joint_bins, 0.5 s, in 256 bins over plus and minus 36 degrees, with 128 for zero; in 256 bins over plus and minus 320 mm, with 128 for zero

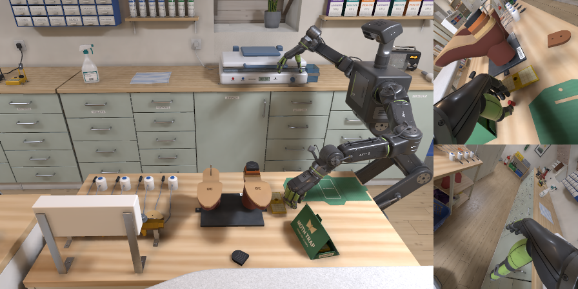R joints 118 47 -79 117 -94 97 -111, 427 -158 322, 0 0 -100, 100 0 0, 96, tips 15 -12 123, 21 106 124, 4 106 125, -13 107 122, -28 104 102. L joints 60 74 -63 66 81 -48 5, 525 598 38, 0 0 -100, -97 -23 0, 20, tips 15 -30 125, 21 -66 125, 4 -65 125, -13 -65 122, -28 -68 110. Torso joints 350. Base. Camera 809 1493 789, 1 -87 -49, -100 -1 0

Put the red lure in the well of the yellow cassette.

128 128 128 128 128 128 128 255 128 128 128 128 128 128 128 128 128 128 128 128 128 128 128 124 126 127 125 129 133 127 2 128 125 128 128 132 128 128 131 128 128 132 128 128 132 128 128 128 128 128
